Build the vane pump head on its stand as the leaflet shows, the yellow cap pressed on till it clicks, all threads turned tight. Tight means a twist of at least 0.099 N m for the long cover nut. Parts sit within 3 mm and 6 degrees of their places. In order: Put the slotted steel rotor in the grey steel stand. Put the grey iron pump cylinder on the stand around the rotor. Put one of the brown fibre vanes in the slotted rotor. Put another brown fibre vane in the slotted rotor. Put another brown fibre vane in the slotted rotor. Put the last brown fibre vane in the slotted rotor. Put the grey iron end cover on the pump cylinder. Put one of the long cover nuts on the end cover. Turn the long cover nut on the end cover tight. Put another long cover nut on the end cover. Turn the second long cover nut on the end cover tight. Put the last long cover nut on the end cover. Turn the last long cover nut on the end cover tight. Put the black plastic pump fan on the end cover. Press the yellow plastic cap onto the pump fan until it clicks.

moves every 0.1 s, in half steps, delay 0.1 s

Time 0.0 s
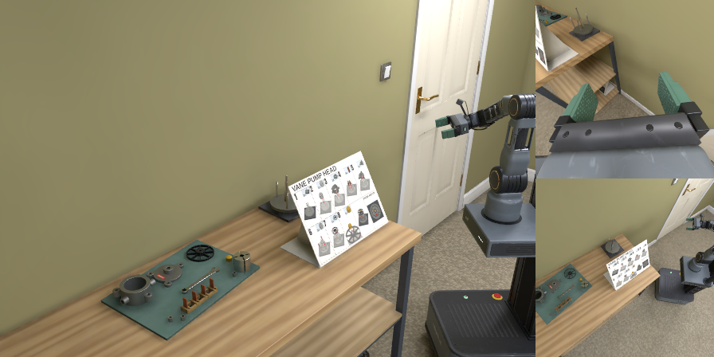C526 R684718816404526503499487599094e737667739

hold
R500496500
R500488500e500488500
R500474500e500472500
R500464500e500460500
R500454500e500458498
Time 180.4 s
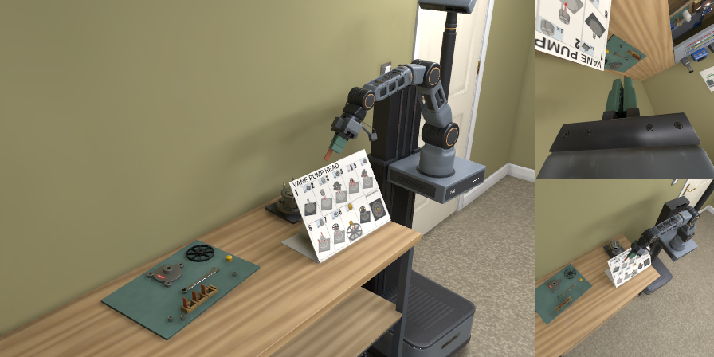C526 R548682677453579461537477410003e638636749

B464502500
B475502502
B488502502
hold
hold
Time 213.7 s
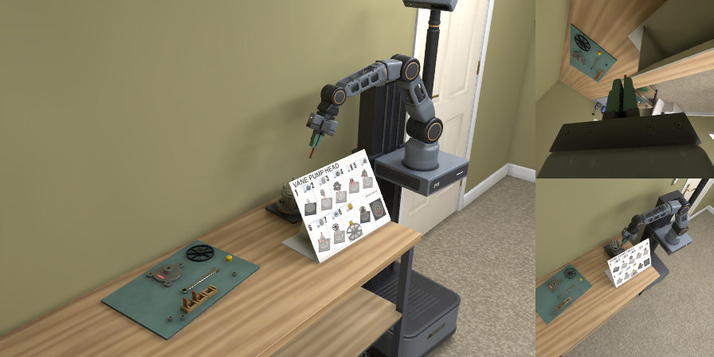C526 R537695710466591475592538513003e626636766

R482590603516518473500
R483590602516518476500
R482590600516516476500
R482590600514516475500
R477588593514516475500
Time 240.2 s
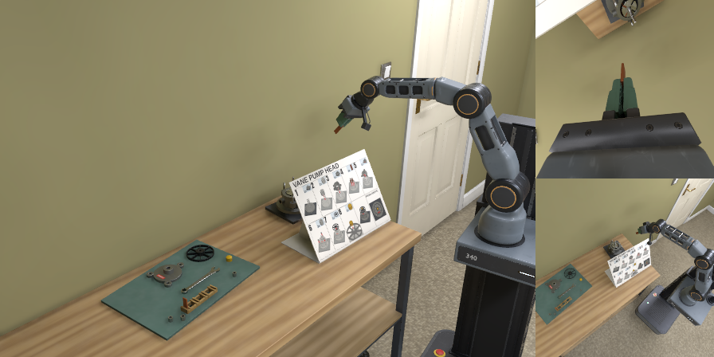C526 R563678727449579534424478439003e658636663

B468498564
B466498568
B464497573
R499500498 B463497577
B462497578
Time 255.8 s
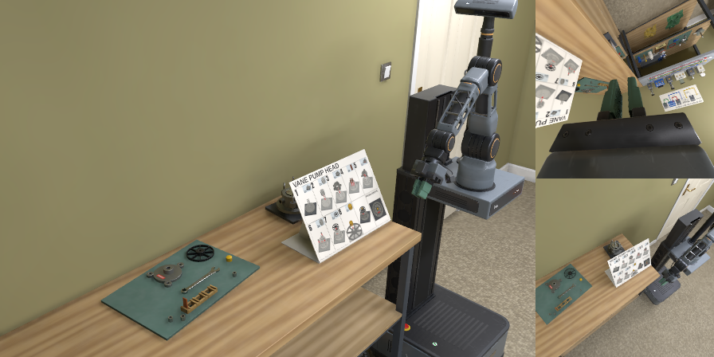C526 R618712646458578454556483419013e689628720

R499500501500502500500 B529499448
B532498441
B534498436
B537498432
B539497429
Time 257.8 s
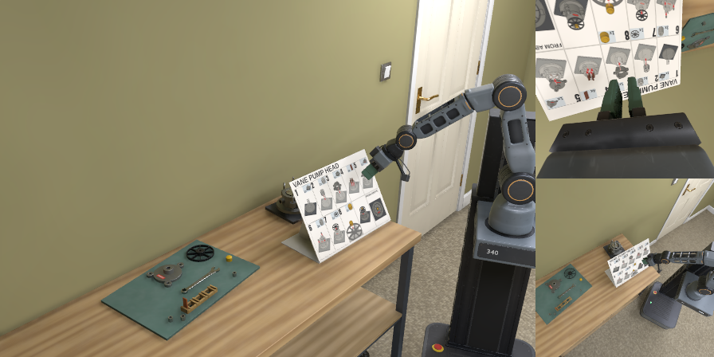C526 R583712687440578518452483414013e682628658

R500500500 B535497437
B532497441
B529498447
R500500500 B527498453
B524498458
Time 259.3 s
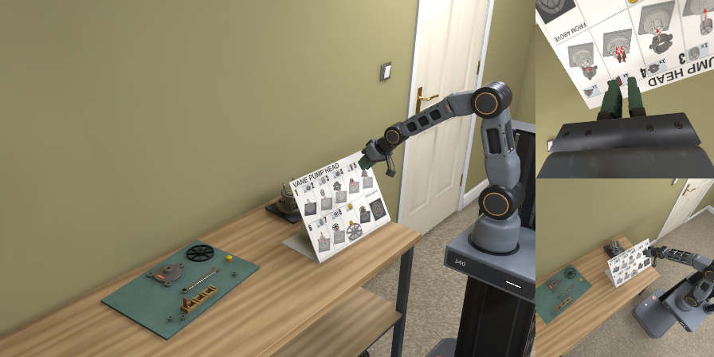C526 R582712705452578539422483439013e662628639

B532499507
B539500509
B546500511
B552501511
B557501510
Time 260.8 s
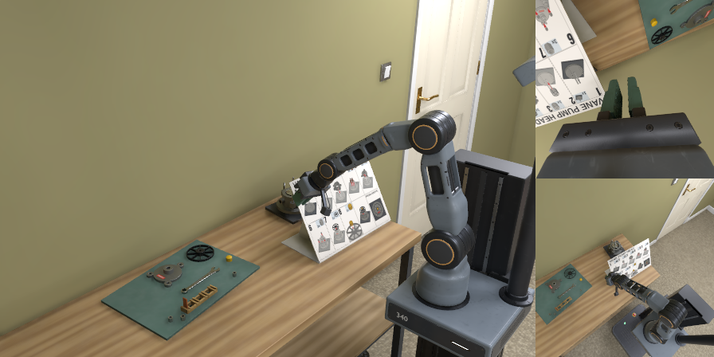C526 R518712637451578538424483437013e601628574

B562501498
B557501499
B552501500
B546501499
B540501499
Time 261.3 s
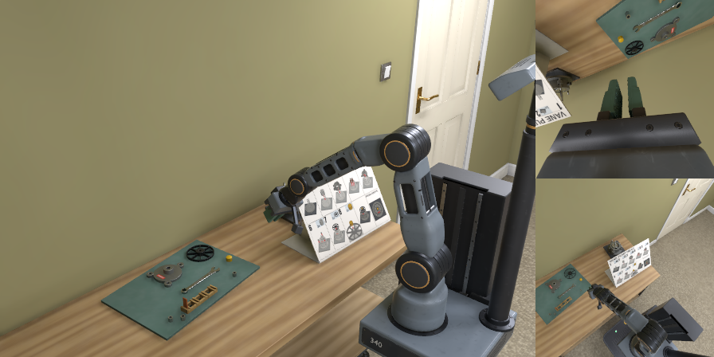C526 R496712612451578538424483437013e579628550

B533501498
B525501498
B518501498
B510501499
hold
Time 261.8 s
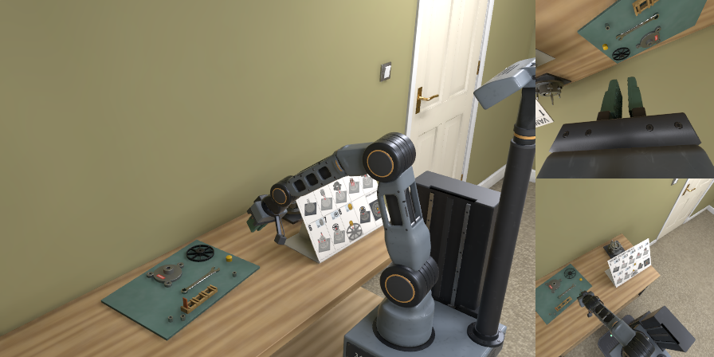C526 R485712600451578538425483437013e568628538

hold
hold
hold
hold
hold
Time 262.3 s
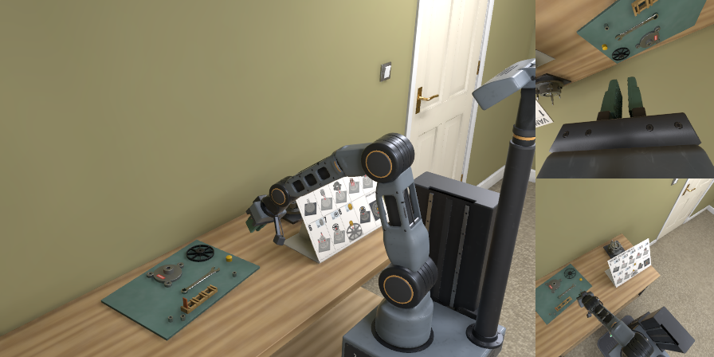C526 R485712600451578538424483437013e567628537

hold
hold
hold
R499486498 B500500500
R493474498499498498500
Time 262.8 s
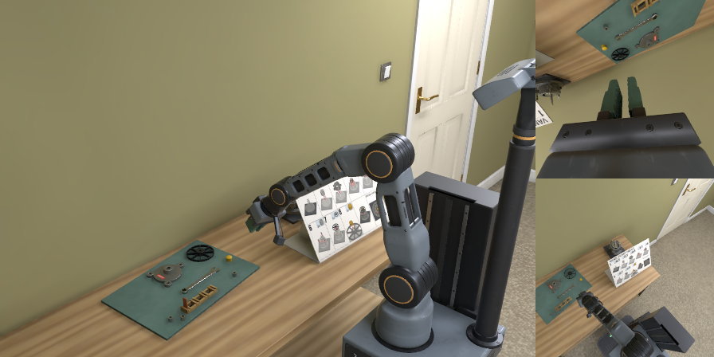C526 R485712600451578538424483437013e567628537

R480482490497496492500
R465504484493494488503
R443538475490492480500
R427564467486488475500
R418580464484486472500
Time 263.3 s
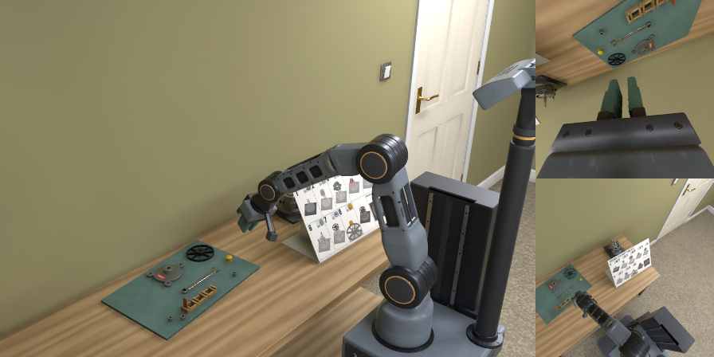C526 R477712596457584532426487434013e562630539

R417584463483484470500
R415584461483484470500
R415582461483486470500
R417582460484486469500
R418582462484486472500
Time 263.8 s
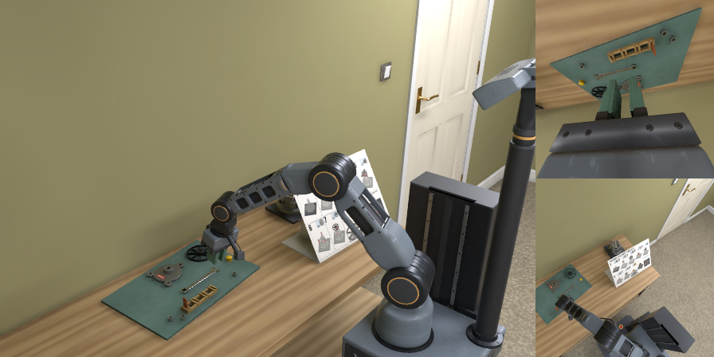C526 R453736585482598511434496425016e528653549

R423580468486486475500
R435574477488488481500
R457560490493494490500
R476542498498498497500
R490520503
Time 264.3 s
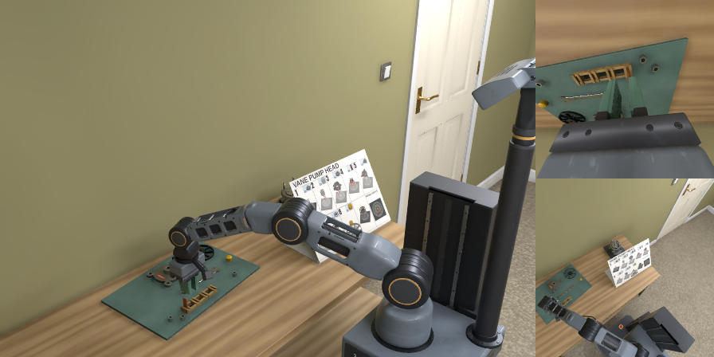C526 R436755579500600500441500419016e512682551

hold
hold
hold
hold
R500500500
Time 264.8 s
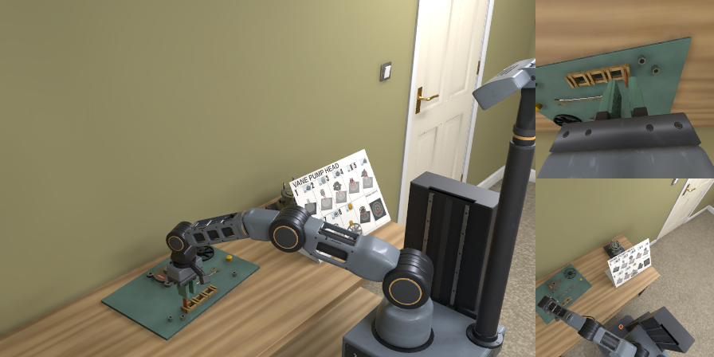C526 R436757579500600500441500419016e512683551

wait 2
R500514500
R500530500
R499536498
R499530498
R502518499
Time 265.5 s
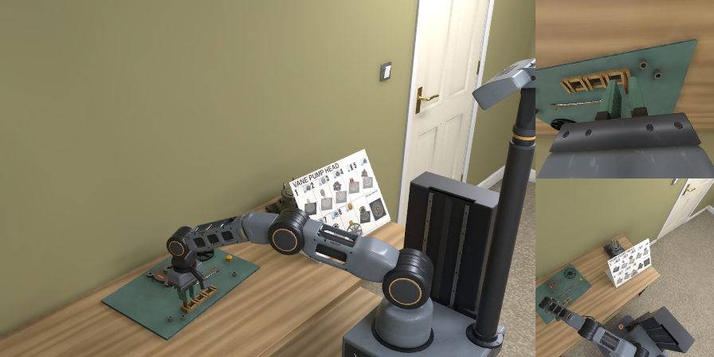C526 R436763579500600500441500419016e511687551

R500506500
hold
R500500500500500500484
hold
hold
hold
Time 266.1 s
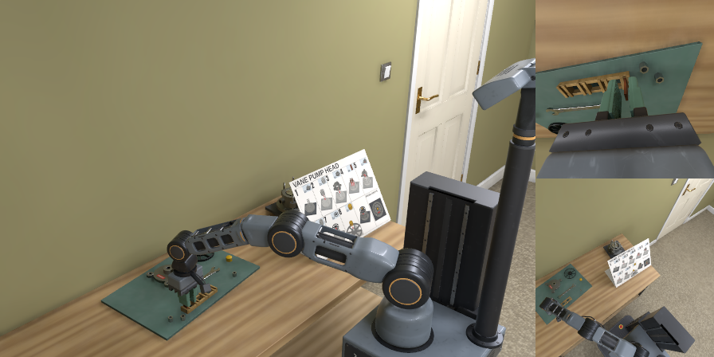C526 R436764579500600500441500419011e511687551

hold
hold
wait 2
R500480500
R501454502
R502424503499504498500
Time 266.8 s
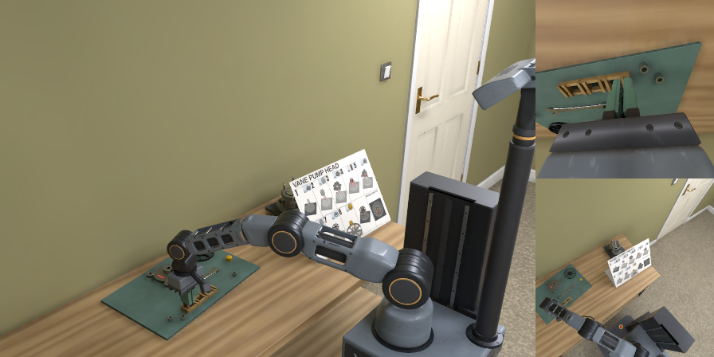C526 R436763579500600500441500419003e511686551

R508406507497510500500
R517400519496526498500
R527406532495544496500
R534416545493558498500
R540424553494568499500
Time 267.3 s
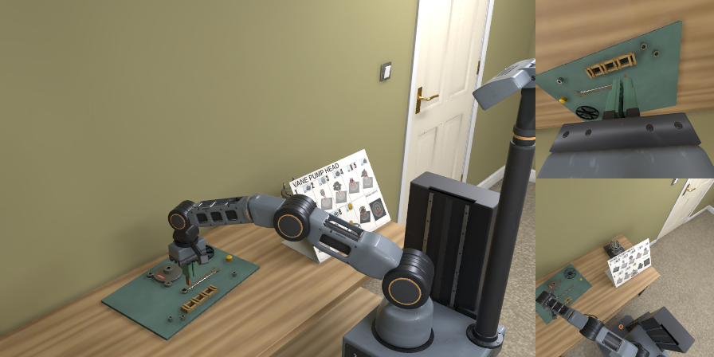C526 R439739583501600498427499432003e516675553

R544428555495572504500
R543428553495572506500
R540428555496570511500
R540430555498568514500
R537430555499566518500
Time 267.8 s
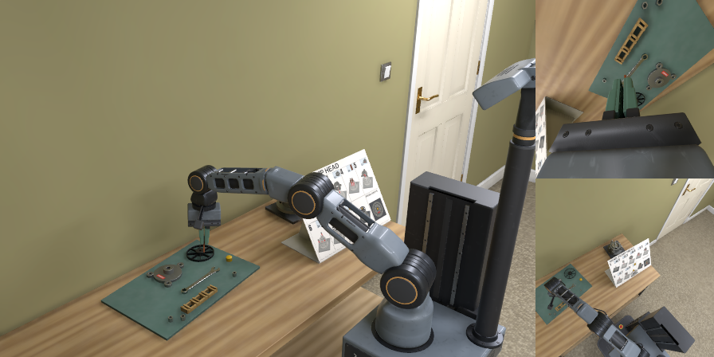C526 R450719598493600494401493491003e526661558

R537430555503566523500
R538430557505564526500
R538430557506564531500
R535430556508562534500
R534430557511562534500
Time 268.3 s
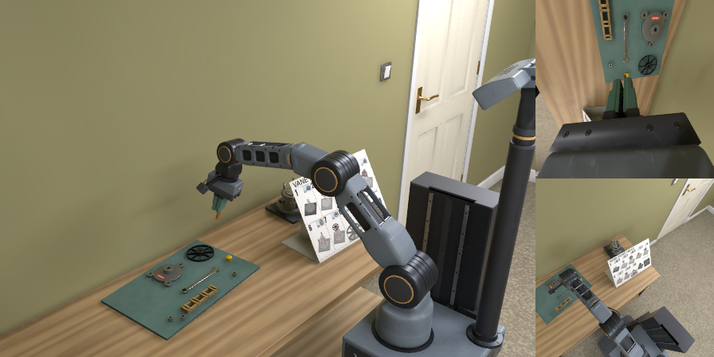C526 R461699614468594510422468554003e545643556

R534432555514558535500
R532438551514554532500
R525452539512540526500
R517468525508526517500
R507486512503514508500
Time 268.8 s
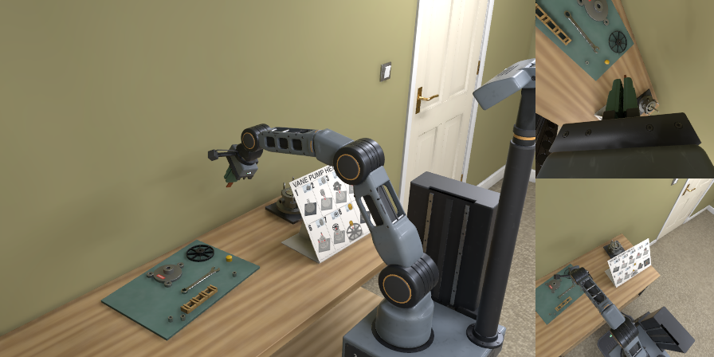C526 R468684627455581537463445575003e554637552

hold
hold
hold
hold
B496500500
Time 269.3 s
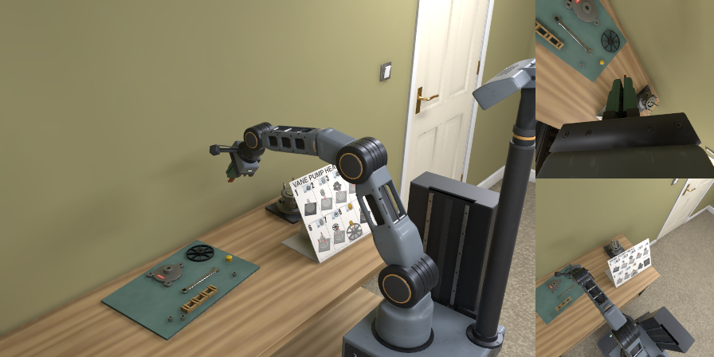C526 R469682628454579541470443577003e555636551

B490500500
B483500501
B476500501
B468500502
B462500502
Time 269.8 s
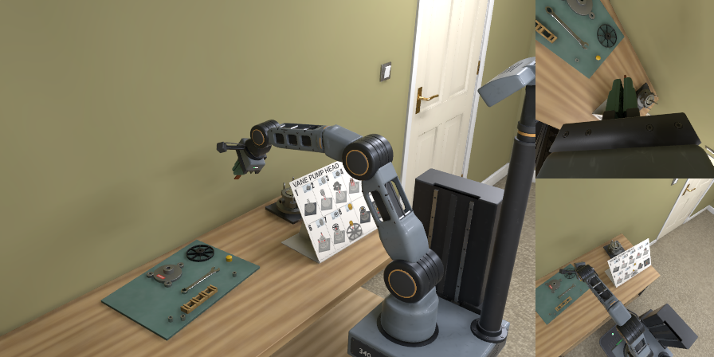C526 R475682635455579541470443577003e559636556

B456500502
B450500502
B445500502
B441500501
B437500501
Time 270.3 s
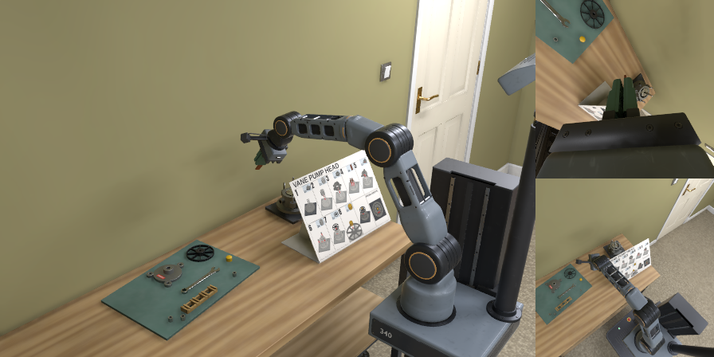C526 R492682654454579541470443577003e576636574

B433500501
B430500501
B429500501
B428500501
B428500501
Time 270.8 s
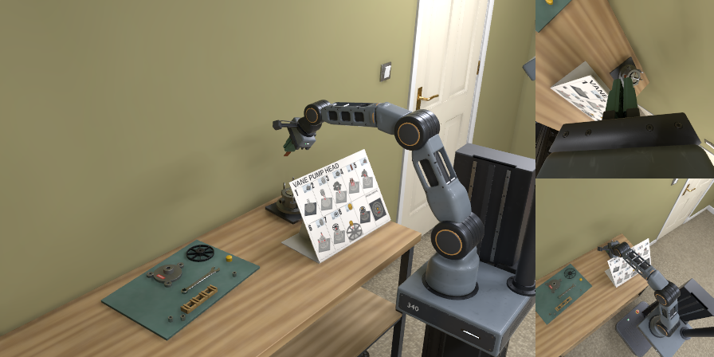C526 R517682681454579541469443576003e600636601

B428500501
B429500501
B430500501
B433500500
B436500500
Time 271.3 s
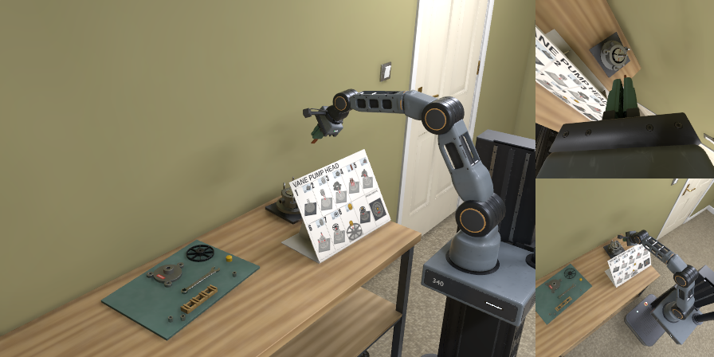C526 R544682712454579540469443576003e630636635

B441500501
B445500501
B450500501
B456500500
B462500500
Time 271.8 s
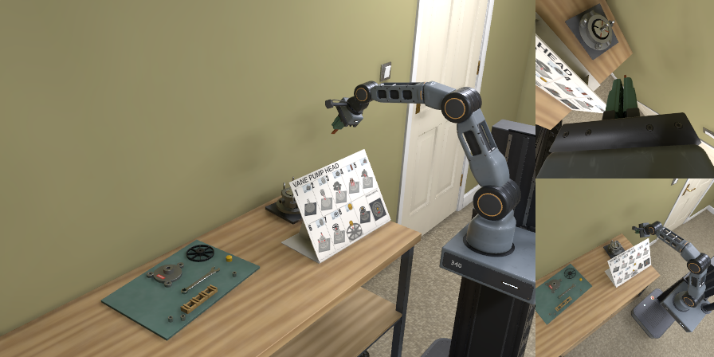C526 R562682732454579540469443576003e646636653

B468500500
B475500501
B483500500
B490500500
hold
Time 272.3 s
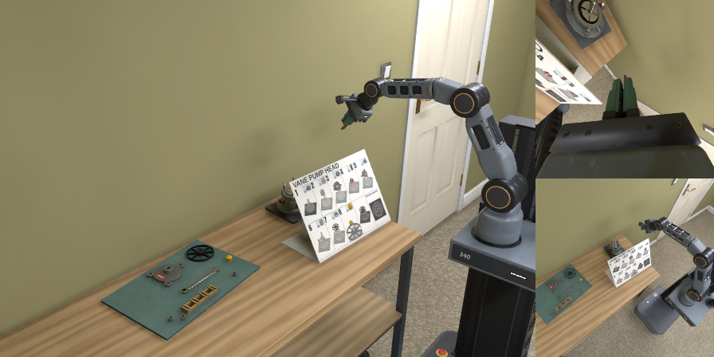C526 R571682742454579540469443576003e657636665

B497500504
B494500511
B490500520
B487499528
R499498498 B484499535
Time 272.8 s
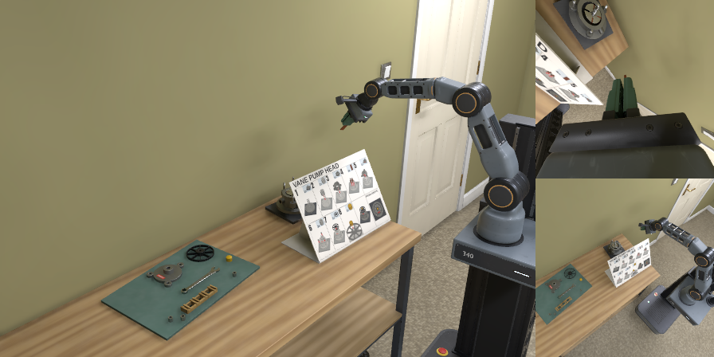C526 R569682738452579538465443574003e659636667

B480499541
R502500499 B477499547
B474498555
R499500498 B471498561
B468498564
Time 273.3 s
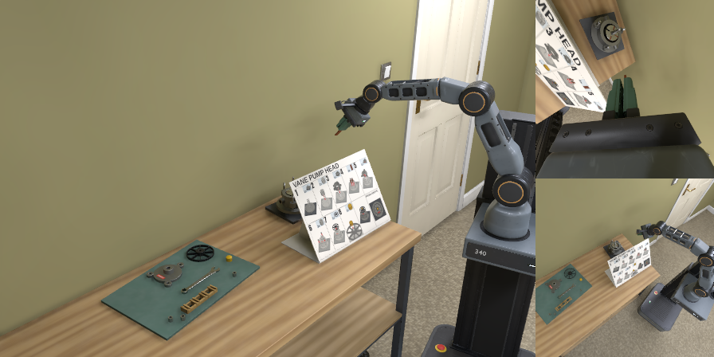C526 R563682724446579529453443567003e664636669

B466498568
B464497573
B462497577
B461497579
R500500500 B460497581
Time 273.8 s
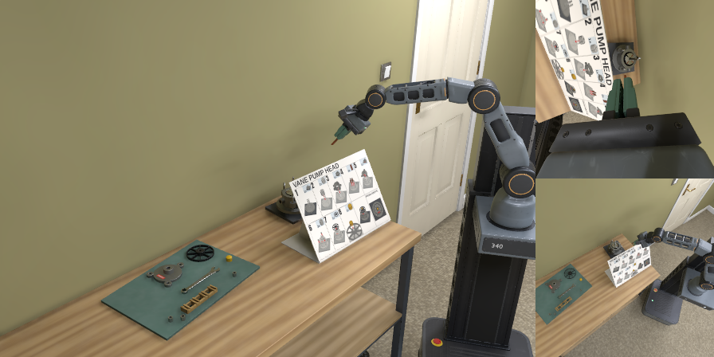C526 R559682702440579514437443552003e671636675

B459497583
B459496583
B459496584
B459496582
B460497579
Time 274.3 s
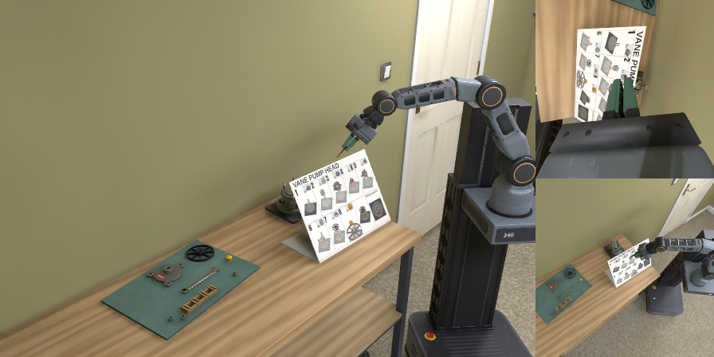C526 R562682674439579494423443530003e676636684

B461497578
B462497576
B464497574
B466497569
B469497564
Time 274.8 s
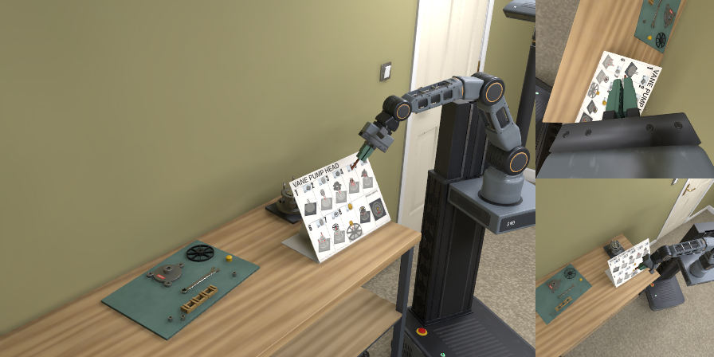C526 R574682650444579475418443504003e679636696

B471498558
R500500500 B473498552
R499500502 B476498547
B480498542
B483498534
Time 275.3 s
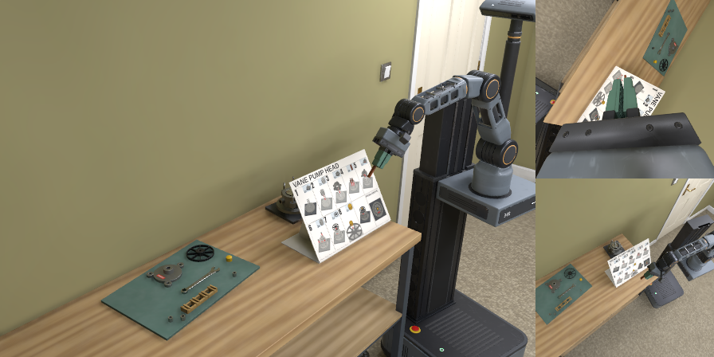C526 R583682639449579466418443489003e679636702

B487499527
R499500502 B490499520
B494499514
B497499508
R500500500 B494499503
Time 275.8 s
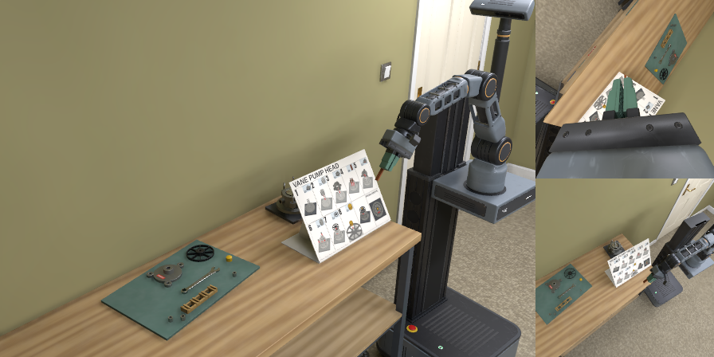C526 R588682635452579462419443483003e678636706

B485499502
B473499500
B462499496
B452500494
B445500493
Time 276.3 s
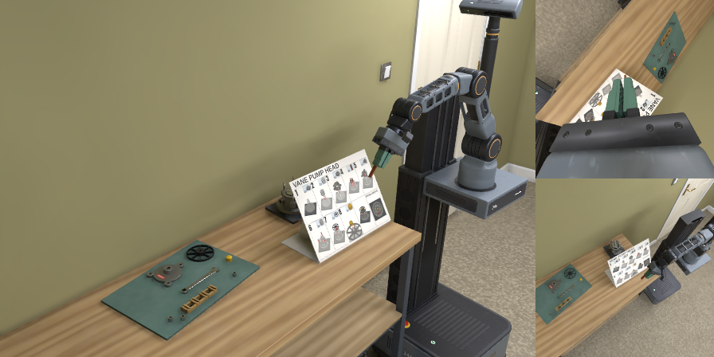C526 R582682642453579461420443481003e672636714

B439500494
B435501495
B434501495
B436501497
B439501498
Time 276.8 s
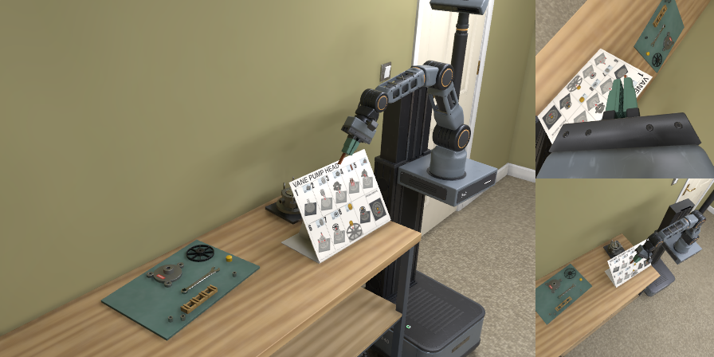C526 R560682669453579461420443481003e651636739

B444501499
B452501499
B462501500
B473501500
B485501500
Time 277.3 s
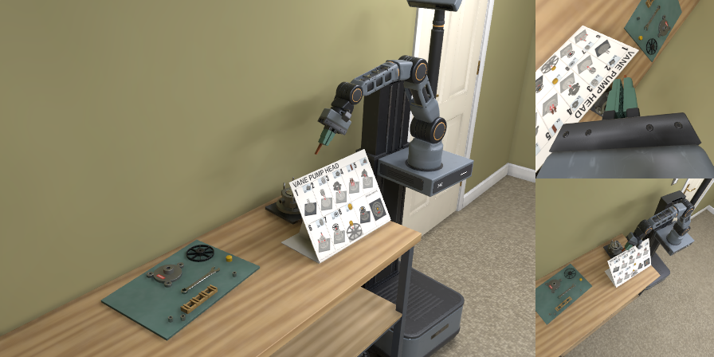C526 R542682690453579461420443482003e631636763

hold
hold
hold
hold
hold
